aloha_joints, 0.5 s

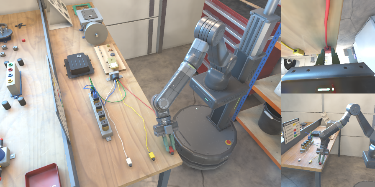R joints -18 50 73 56 50 81, 612 289 20, 10 70 -70, -99 14 0, 19. Torso joints 403. Base. Camera 993 684 932, -33 -61 -72, -88 47 1
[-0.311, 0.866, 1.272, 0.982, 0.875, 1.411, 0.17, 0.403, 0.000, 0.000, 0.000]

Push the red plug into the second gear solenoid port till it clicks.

[-0.331, 0.730, 1.253, 0.712, 0.948, 1.480, 0.00, 0.403, 0.000, 0.000, 0.000]
